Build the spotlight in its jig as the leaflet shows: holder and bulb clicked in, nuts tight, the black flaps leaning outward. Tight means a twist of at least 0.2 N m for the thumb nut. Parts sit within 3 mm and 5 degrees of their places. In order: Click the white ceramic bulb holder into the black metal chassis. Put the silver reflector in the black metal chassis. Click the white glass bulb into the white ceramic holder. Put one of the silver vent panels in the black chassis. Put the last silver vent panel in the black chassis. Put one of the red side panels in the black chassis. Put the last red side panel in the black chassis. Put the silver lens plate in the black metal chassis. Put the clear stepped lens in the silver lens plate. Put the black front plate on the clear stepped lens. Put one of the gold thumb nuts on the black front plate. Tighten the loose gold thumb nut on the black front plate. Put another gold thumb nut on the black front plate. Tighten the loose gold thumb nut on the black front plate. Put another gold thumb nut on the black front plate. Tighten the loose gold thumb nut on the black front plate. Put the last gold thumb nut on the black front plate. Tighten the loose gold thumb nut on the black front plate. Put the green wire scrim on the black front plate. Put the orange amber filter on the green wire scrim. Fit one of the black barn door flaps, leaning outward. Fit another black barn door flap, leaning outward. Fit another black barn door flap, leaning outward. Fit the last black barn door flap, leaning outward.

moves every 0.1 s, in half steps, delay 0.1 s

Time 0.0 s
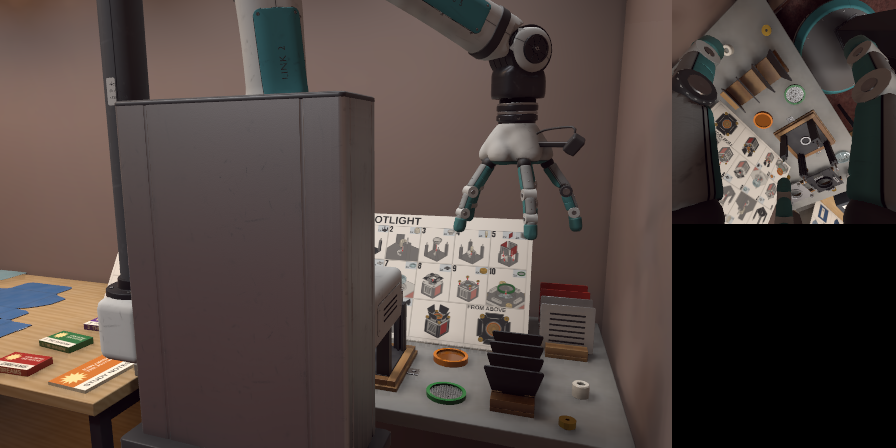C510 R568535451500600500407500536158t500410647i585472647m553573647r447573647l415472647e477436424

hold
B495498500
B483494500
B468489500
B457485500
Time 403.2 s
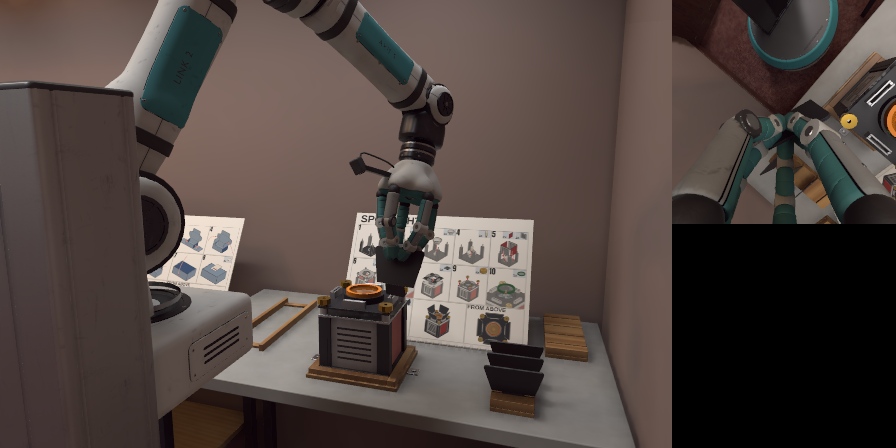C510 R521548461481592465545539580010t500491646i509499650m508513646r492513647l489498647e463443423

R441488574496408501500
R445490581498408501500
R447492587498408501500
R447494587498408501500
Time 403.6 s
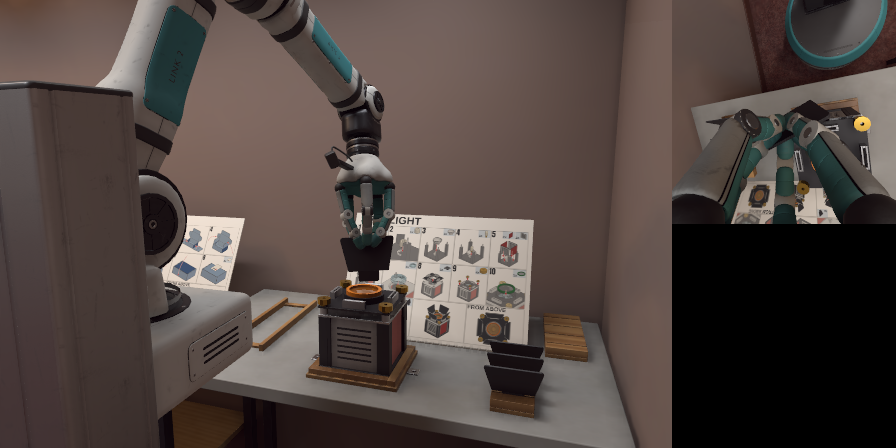C510 R511546475505591459491541591010t500491646i509499650m508514646r492513647l489498647e456442426

R447502587498408499500
R448510584498408499500
R451522579499414498500
R458534569499426498500l503503497
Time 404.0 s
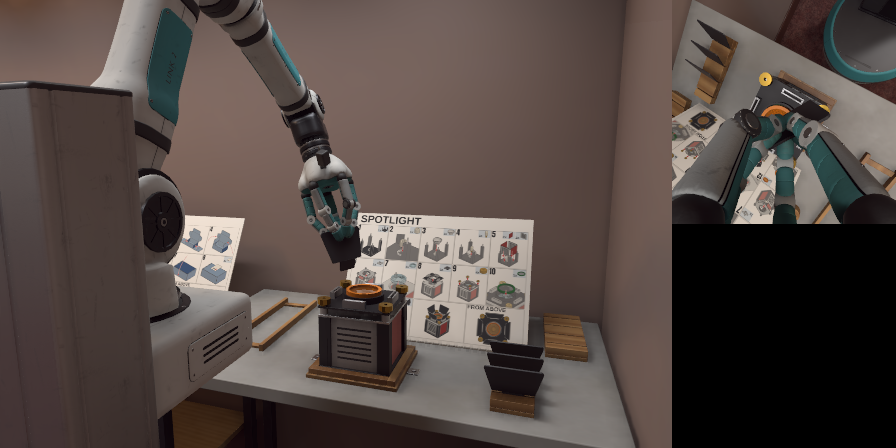C510 R500546494531590469436544563010t500491646i509499650m508514646r492513647l489498647e449442429

R473542545500450500500
R487544522502474499500
R498530507502490501500t500502498
hold
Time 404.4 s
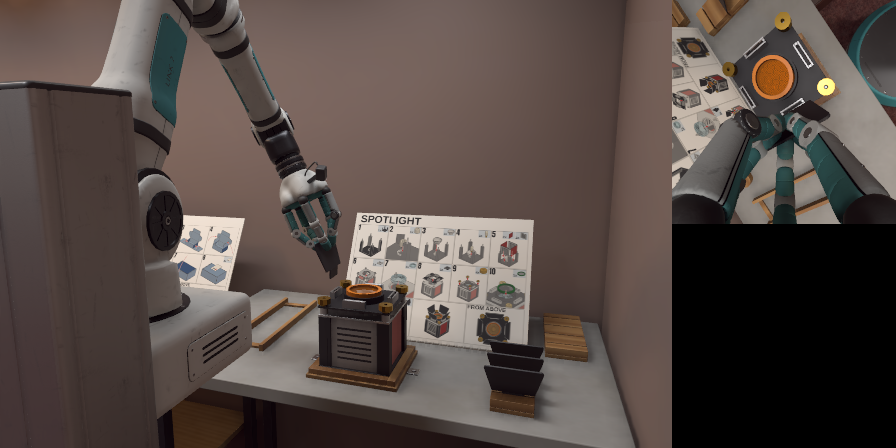C510 R494555506542589483417545533010t500491646i509499650m508514646r492513647l489498647e446443433

Ri495505497
R501498496
hold
hold
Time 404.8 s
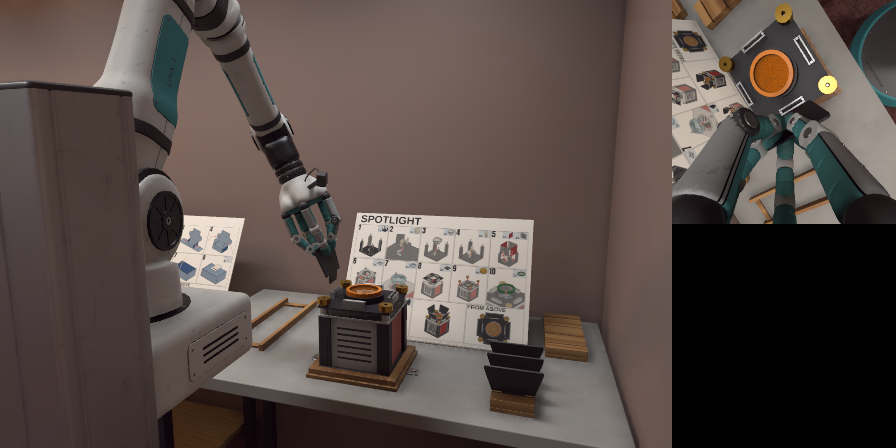C510 R494556506541590484416545532011t500491645i509499650m508514646r492513647l489498647e446444434

hold
hold
R503498497
R505498497
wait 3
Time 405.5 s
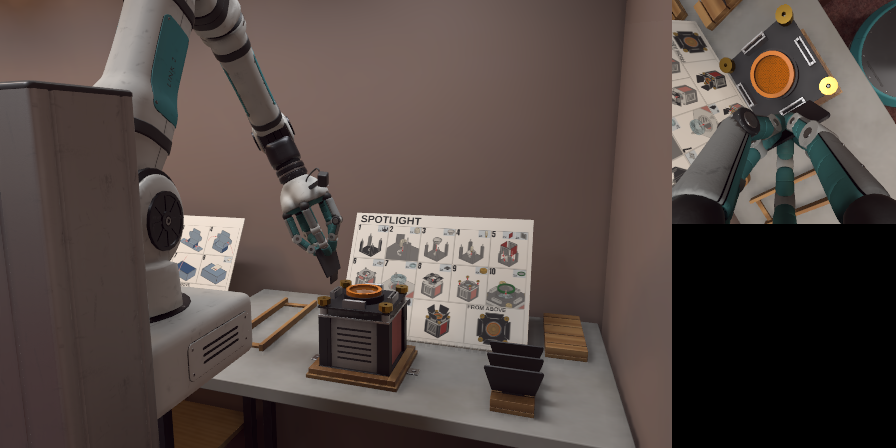C510 R494556506541590484416544532011t500491645i509499650m508514646r492513647l489498647e447444434

hold
hold
hold
hold
hold
hold
Rl504503498
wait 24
R501502496498500499500
R503504495495498497500
R503504497493498498500
R501504498493500498500
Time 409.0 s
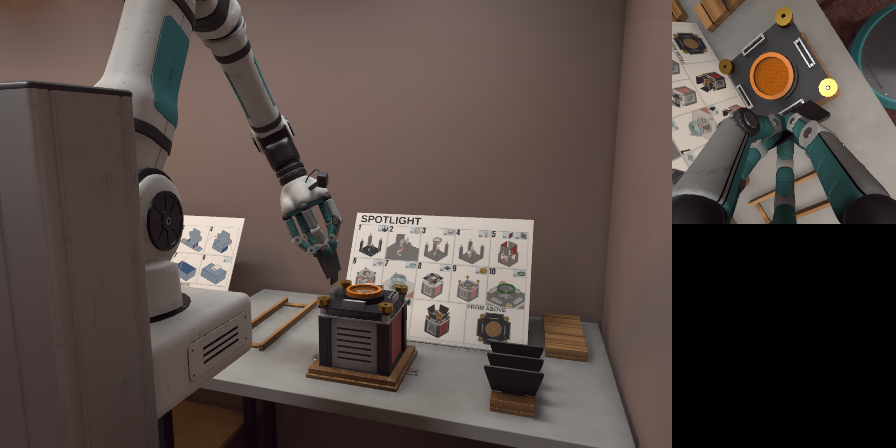C510 R494557505543589482417546531011t500491645i509499650m508514646r492513647l489498647e447444436

R501506498
R501510498
R501512496
R501512496
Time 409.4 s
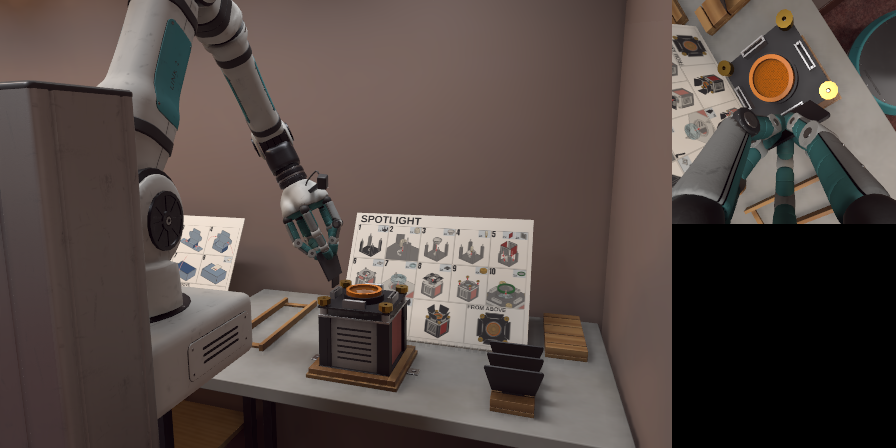C510 R495559505543588479417548530011t500491645i509499650m508514646r492513647l489498647e447445437

R501512498
R501514498
R501514498
R501512498
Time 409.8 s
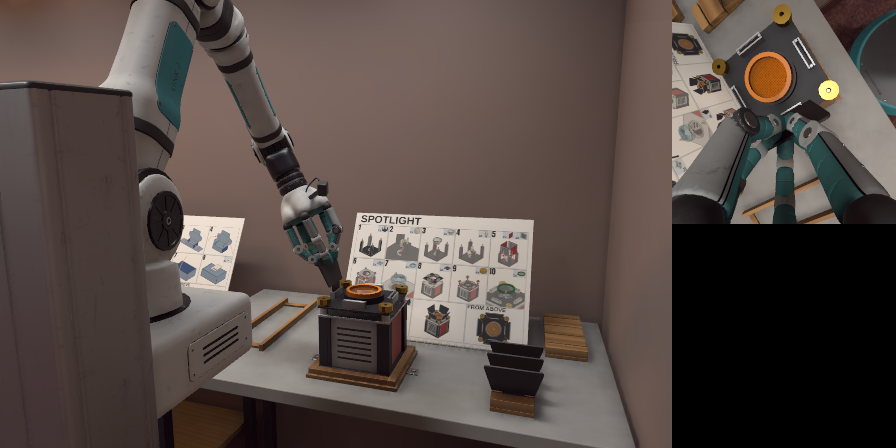C510 R495562505543588479417548530011t500491645i509499650m508514646r492513647l489498647e448446439

hold
hold
hold
hold
hold
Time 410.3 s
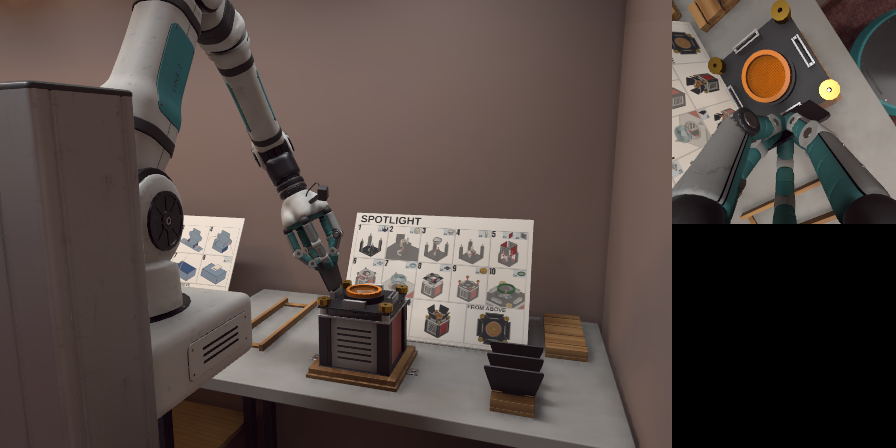C510 R495564505543588480417548530011t500491645i509499650m508514646r492513647l489498647e448447440

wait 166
Rl503503498
hold
hold
hold
hold
hold
hold
hold
hold
hold
hold
Rt500501499i497504497m499496498r501496498l502503498
Rt500493500i505501498m502500499r498500499l494500499
Rt500484500i515498498m505505500r495505500l487498500
Rt500482500i518497498m506506500r494506500l485497500
Rt500489501i516496499m506506501r494506501l487496501
Ri508496500m503503501l494497501
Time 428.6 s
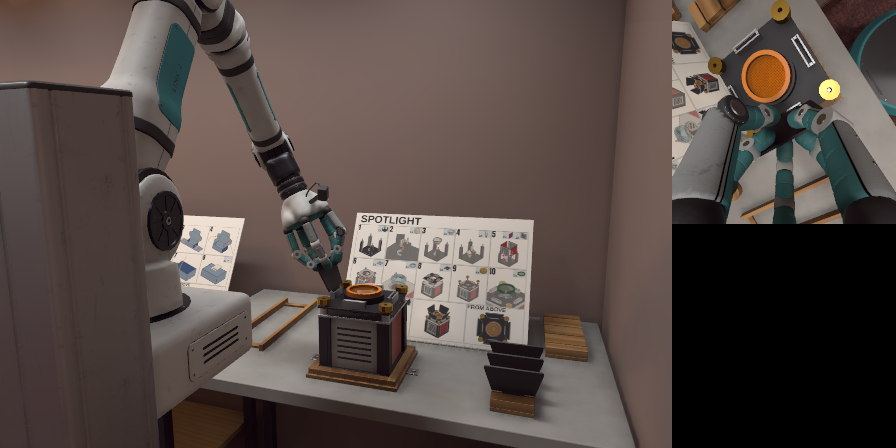C510 R495564505543588480417548530030t500475645i522497647m513518646r488518646l477496646e448447440

Rt500500501i502498500r499501500l499499500
Rt500501500i499499500l501500500
Rt500501500i498499500l502500500
Rt500501500l502499500
hold
Rt500501501
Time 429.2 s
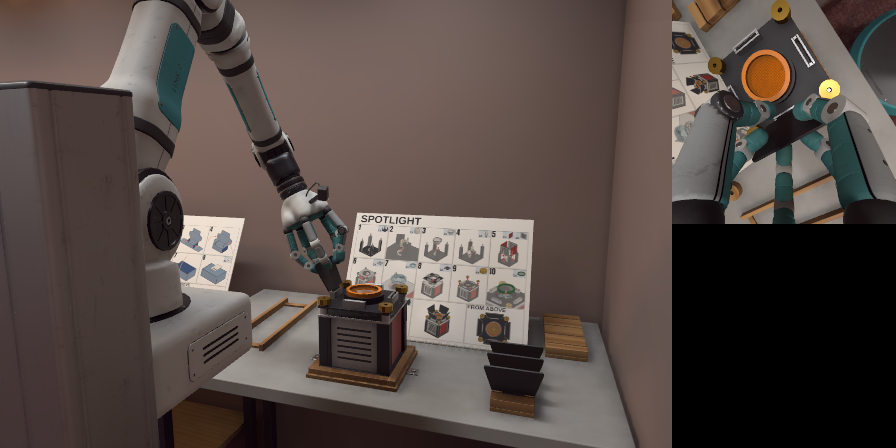C510 R495564505543588480417548530034t500474646i525493647m515520647r486520647l476493647e448447440

Ri499499500
R494486500r499501500l500499500
R485464504
R478444504500510500500
R478432495500524500500
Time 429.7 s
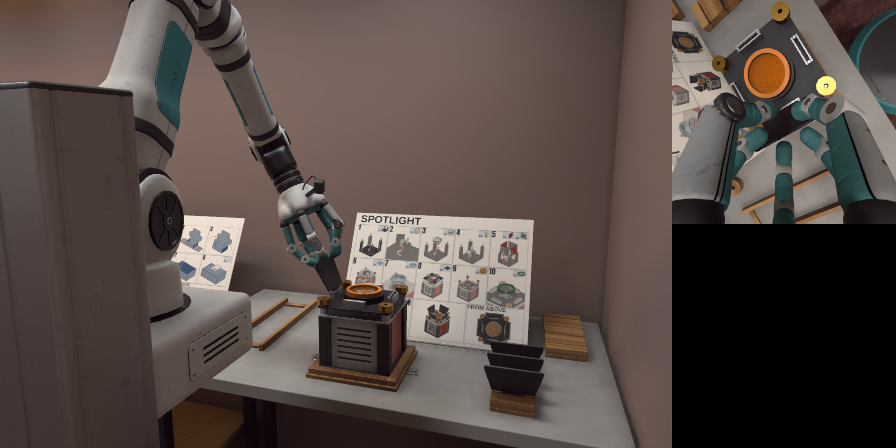C510 R492559506543588479417548530034t500475647i524492647m515520647r485520647l476492647e447446438

R489440482501544502500
R505456465501564502500
R522478451502580501500
R535496439502588501500
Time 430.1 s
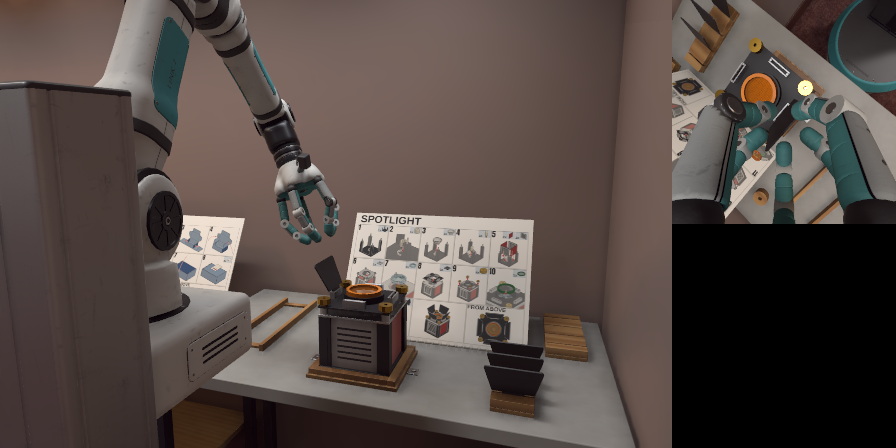C510 R491548501532588466434547559034t500475647i524492647m515520647r485521647l476492647e447444436

R544510430502592501500
R549520427502594501500
R553526426502594499500
R556528429502592499500
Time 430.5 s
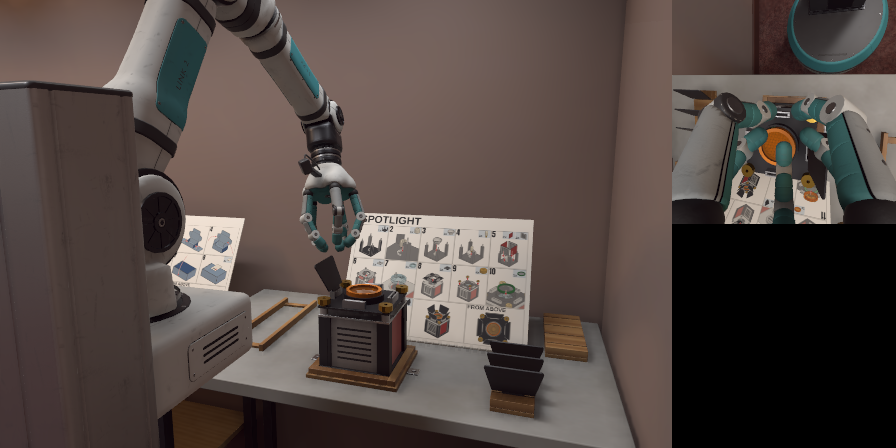C510 R500552485500589455494545589034t500475647i524492647m515520647r485521647l476492647e457446435

R558530437502592499500
R562532446502592499500
R564532454501592498500
R566532460501592498500
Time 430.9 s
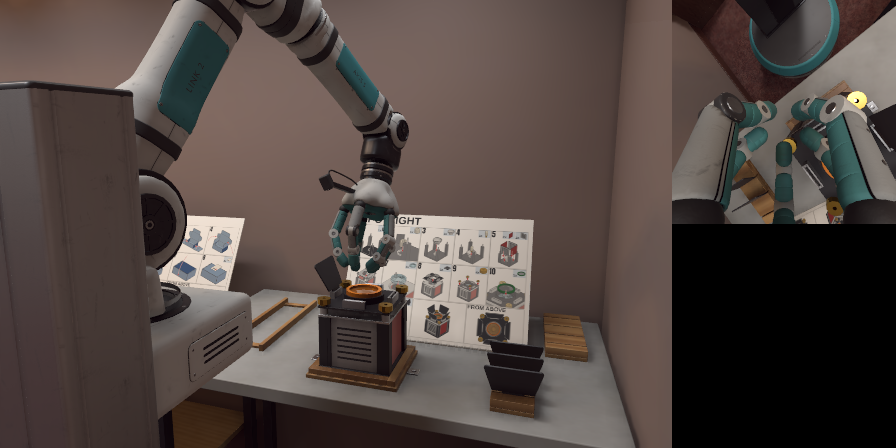C510 R512559474472590466553544573034t500475647i524492647m515520647r485521647l476492647e470449432

R568532467501592498500
R569532473501594498500
R571532479501594496500
R572532483499592496500
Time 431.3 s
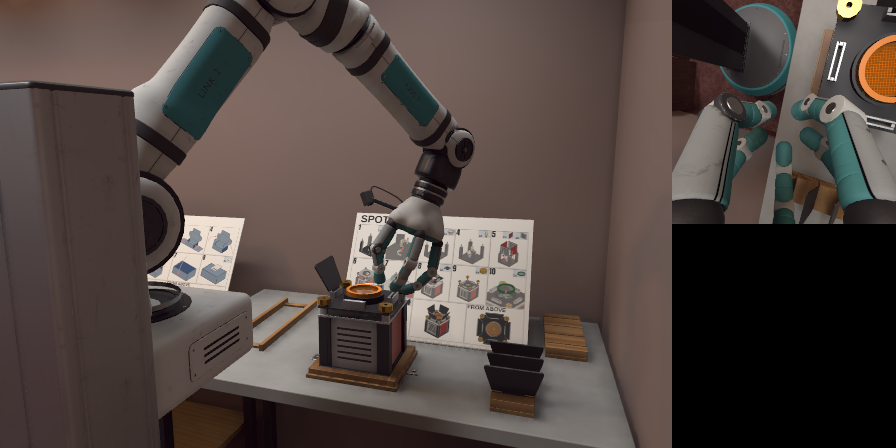C510 R525565469459590488586543529034t500475647i524492647m515520647r485521647l476492647e479452428

R571530487499592496500
R570532492499592496500
R571530495499592496500
R572532499499592496500
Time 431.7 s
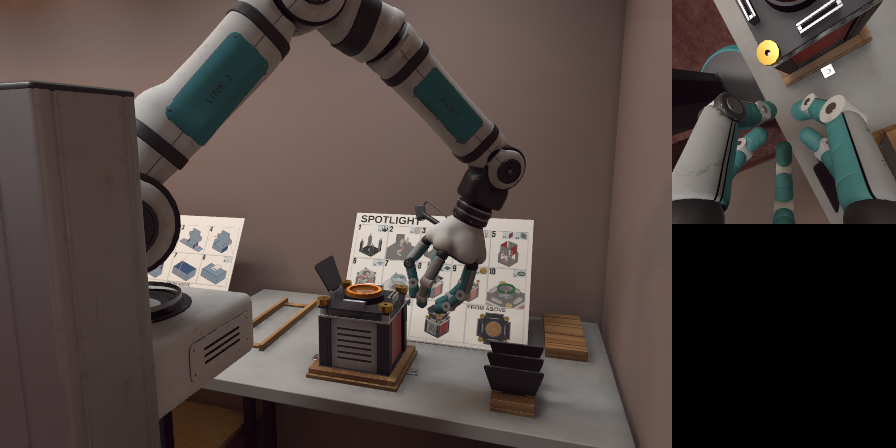C510 R541572468462591515585541467034t500475647i524492647m515520647r485521647l476492647e488456423

R573530503499594496500
R574532507499594496500
R575530509499592496500
R574530513498592499500
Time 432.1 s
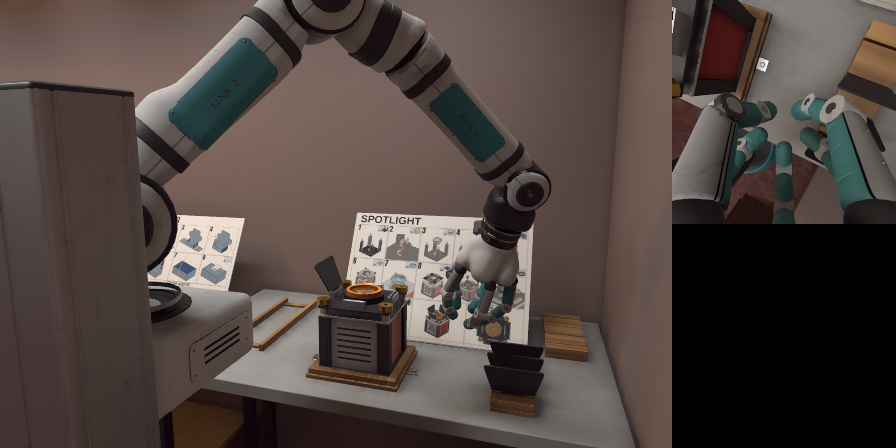C510 R558579469481592534545539420034t500475647i524492647m515520647r485521647l476492647e494459420

R573530516498592499500
R571528518497588497500
R560524517497574497500
R545516515499556498500
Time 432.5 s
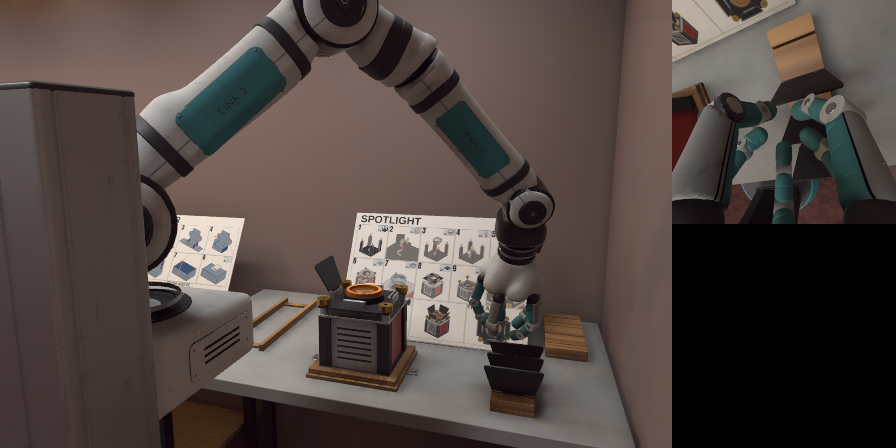C510 R576587473507593536480537409034t500475647i524492647m515520647r485521647l476492647e498464422

R526510512499534498500
R510502506499514498500
R499500502
hold
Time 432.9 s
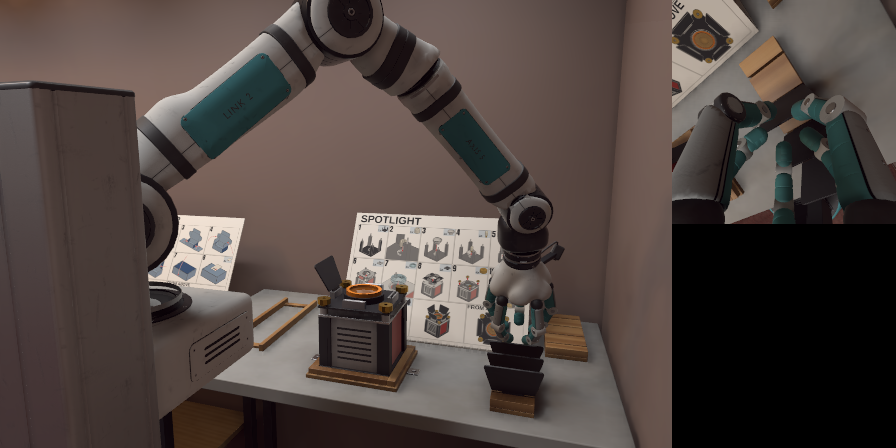C510 R580588474513593534466537413034t500475647i524492647m515520647r485521647l476492647e499466423

hold
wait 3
R496498499
R494498500
hold
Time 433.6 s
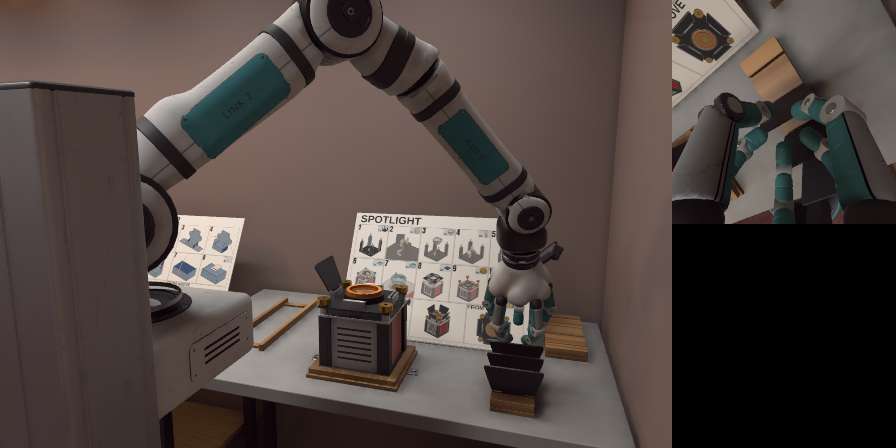C510 R580588474513593534467537413034t500475647i524492647m515520647r485521647l476492647e499465423

hold
hold
R501502502
R501508504500502500500
R502516506
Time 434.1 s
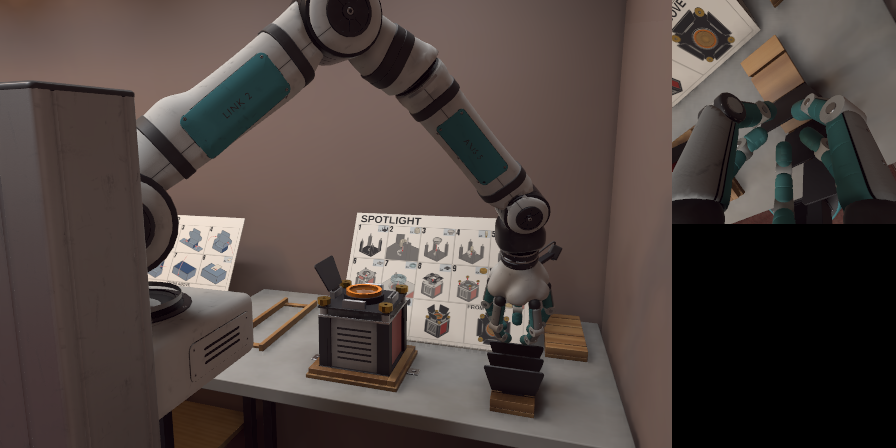C510 R580589475513593534467537413034t500475647i524492647m515520647r485521647l476492647e499466423

R502522508
R502524508
R502522508
R502516506
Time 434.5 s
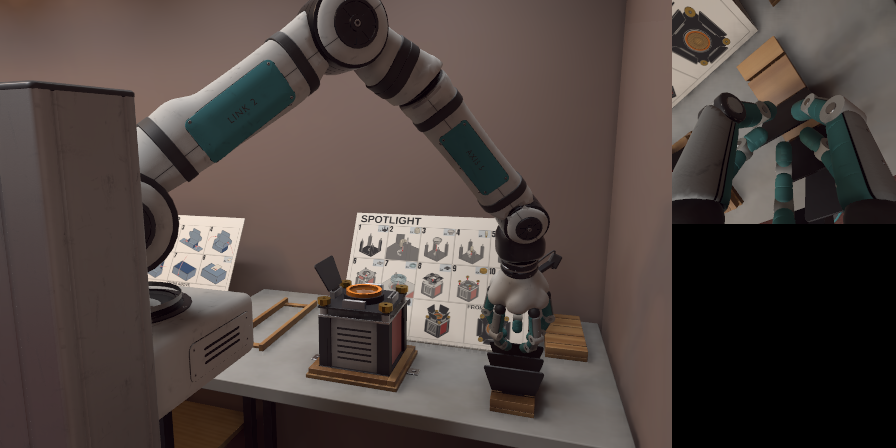C510 R581594477513593534466536413034t500475647i524492647m515520647r485521647l476492647e502470425

R499514504
hold
hold
hold
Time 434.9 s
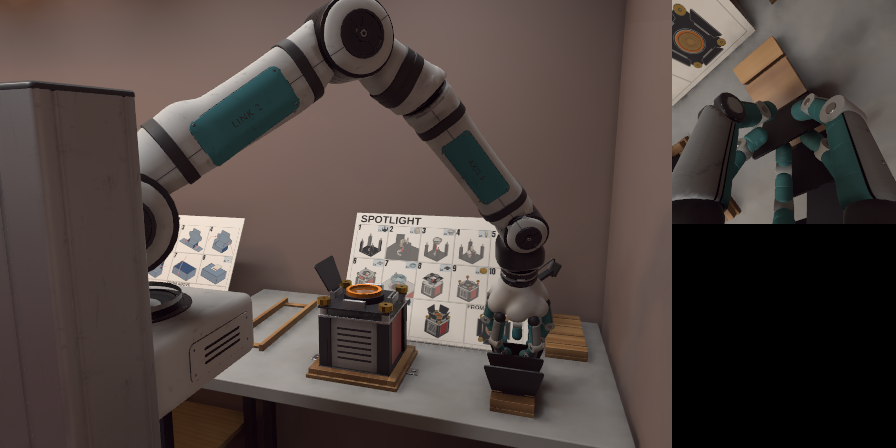C510 R581597478513593534466536413034t500475647i524492647m515520647r485521647l476492647e502471426

hold
Rt500502500i497501500m498498500r501499500l502501500
Rt500506500i494502500m497495500r503496500l505502500
Rm497495500l505502500
Rt500506500i494502499m496495499r503496500l505502500
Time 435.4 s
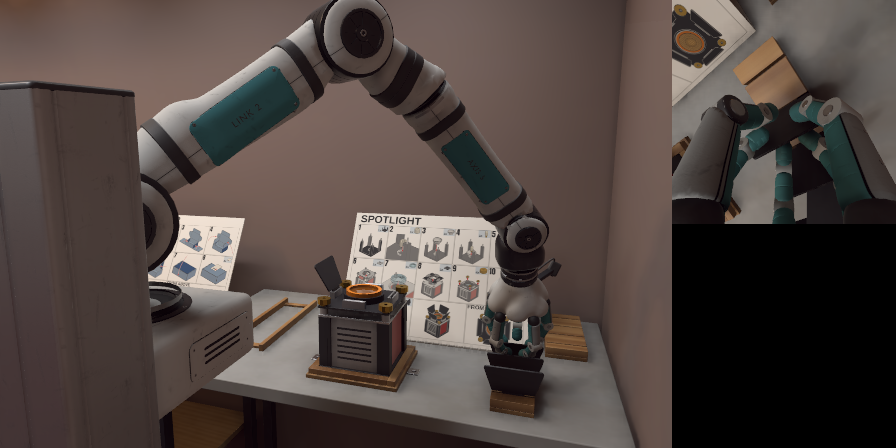C510 R581597478513593534466537413028t500478647i521493647m513518647r486519647l478493647e502471426

Rt500506500i494502500m496495500r503496500l506502500
Rt500506500i494502500m496495500r503496500l506502500
Rt500506500i494502500m497495500r503496500l506502500
Rt500506500i493502499r503495500l506502499
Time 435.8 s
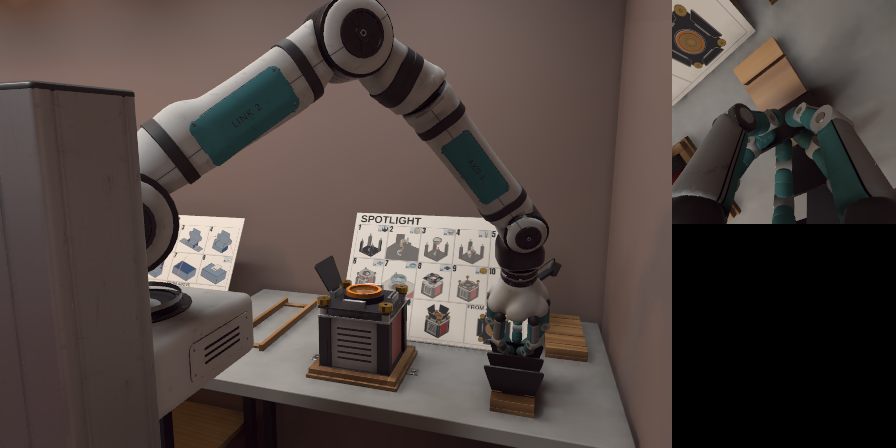C510 R581597478513593534466537413016t500486647i514495648m509513648r490514647l485495647e502471426

Rt500506500i493502499m500499499r503495500l506502499
Rt500506500i492503500r502497500l507502499
Rt500507499i491503501r500500499l507503499
Rl509503501
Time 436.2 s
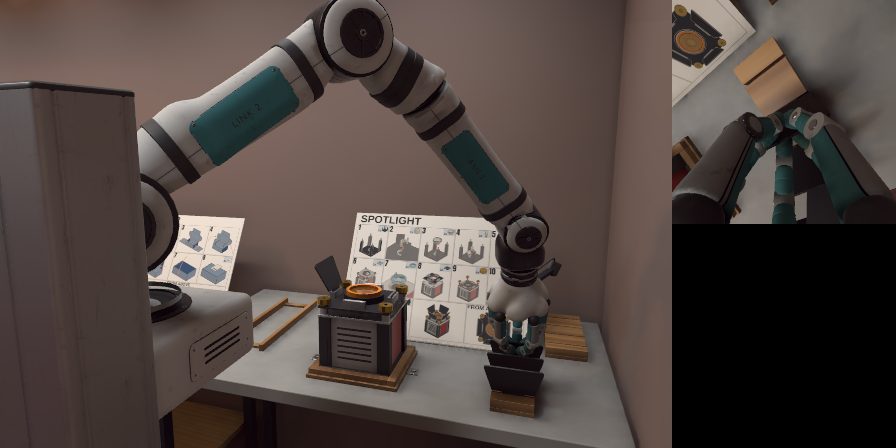C510 R581597478513593534466537413011t500490649i511497650m509513648r492512648l488496648e502471426

Rt500506496i491503495m497495497r503494497l509503498
Rt500507495i490503492m496493496r505492496l508502493
hold
hold
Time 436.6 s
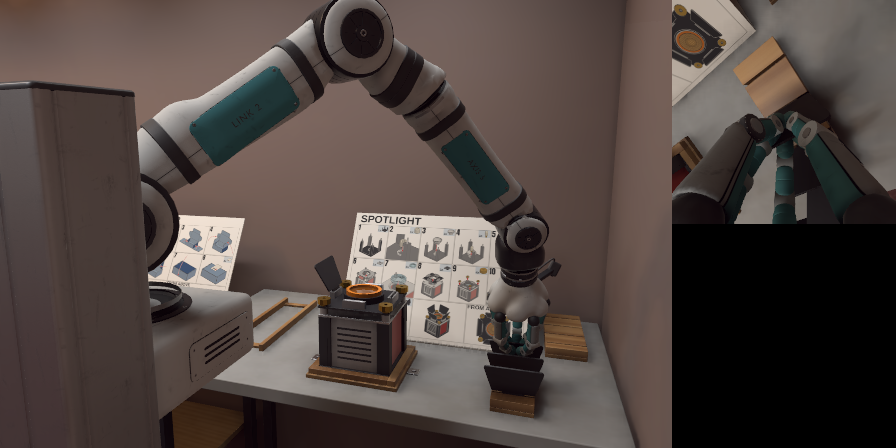C510 R581597478513593534466537413009t500492648i510498650m508513647r493512647l490497649e502471426

Ri491503495l506502495
R498494499t500505497
R498474499
R496450499i492503495
